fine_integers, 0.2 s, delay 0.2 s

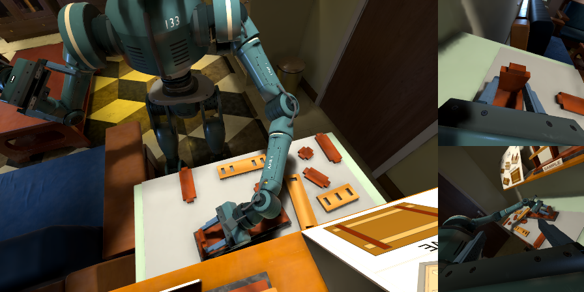R 303 -209 406, 30 93 -22, 84 -36 -41, 110. L 596 87 77, 23 -81 -54, -96 -27 0, 49. Base. Camera 710 155 705, -57 -1 -82, 8 99 -7
30294,-20868,40576,-17513,-7668,-10160,11000,59559,8686,7697,18625,-14099,10226,4890,0,0,0

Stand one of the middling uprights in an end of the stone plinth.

30320,-20850,40578,-17515,-7667,-10156,11000,59514,8813,6672,18682,-14133,10154,3893,-1,3,1
